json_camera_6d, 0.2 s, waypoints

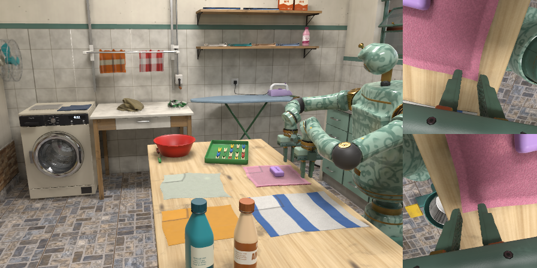R 427 123 1665, 1 97 26, -99 4 -13, 24. L 452 175 1462, 0 97 25, 99 -3 13, 24. Base. Camera 1447, 0 -97 -26
{"right": {"position": [0.427, 0.123, 1.665], "rotation": [0.141, 0.258, -0.956, -0.990, 0.044, -0.134], "gripper": 0.024}, "left": {"position": [0.452, 0.175, 1.462], "rotation": [-0.137, -0.244, 0.960, 0.991, -0.030, 0.134], "gripper": 0.024}, "base": [0.000, 0.000, 0.000]}

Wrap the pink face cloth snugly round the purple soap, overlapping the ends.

{"right": {"position": [0.429, 0.145, 1.668], "rotation": [0.141, 0.257, -0.956, -0.990, 0.043, -0.135], "gripper": 0.024}, "left": {"position": [0.453, 0.196, 1.467], "rotation": [-0.136, -0.244, 0.960, 0.991, -0.030, 0.133], "gripper": 0.024}, "base": [0.000, 0.000, 0.000]}
